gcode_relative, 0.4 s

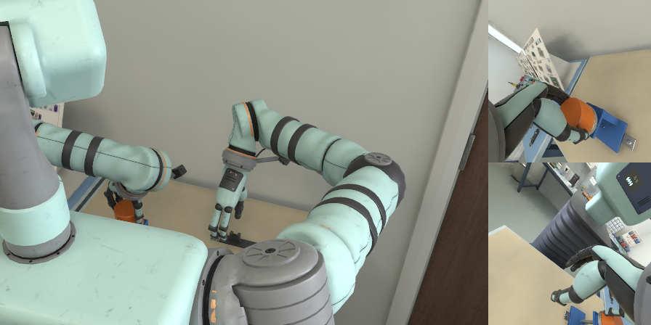R 402 -83 186, -1 2 -100, -97 24 1, 50, tips 12 8 105, 18 70 105, 3 70 106. L 419 139 147, -1 0 -100, -47 -88 0, 50, tips 13 -7 105, 18 -70 105, 4 -69 105. Base. Camera -299 -282 931, 75 19 -63, 25 -97 1

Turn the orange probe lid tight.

T1 G91 G1 X0.0 Y0.0 Z0.0 A0.0 B0.0 C0.0 S50.3
T2 G91 G1 X0.2 Y-0.2 Z-0.6 A-0.1 B-0.2 C18.0 S56.8
T2 M100 (thumb) -1.0 4.5 -0.1
T2 M100 (index) 0.2 -4.7 -0.1
T2 M100 (middle) -0.1 -4.5 0.1
